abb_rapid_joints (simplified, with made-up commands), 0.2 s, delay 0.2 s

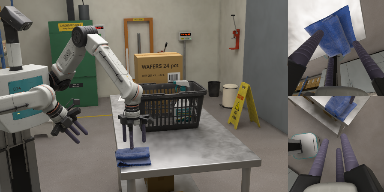R joints 96 54 92 113 89 71 -93, 575 -61 188, 12 59 -80, 74 49 47, 40. L joints 138 -3 4 90 14 -56 51, 657 184 89, 0 0 -100, 50 -86 0, 90. Torso joints 762. Camera 1529 -862 668, -59 77 -25, 80 60 -3
T_ROB_R: MoveAbsJ [95.8,53.6,92.5,112.6,88.9,71.3,-92.9], v10, fine, tool0;
T_ROB_R: g_MoveTo 39.5;
T_ROB_L: MoveAbsJ [137.7,-3.3,4.5,89.6,14.0,-56.0,51.3], v10, fine, tool0;
T_ROB_L: g_MoveTo 90.0;
Set_torso [762.2];

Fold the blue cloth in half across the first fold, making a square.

T_ROB_L: MoveAbsJ [138.9,-2.7,3.1,94.1,15.0,-50.3,53.1], v100, fine, tool0;
T_ROB_L: g_MoveTo 50.0;
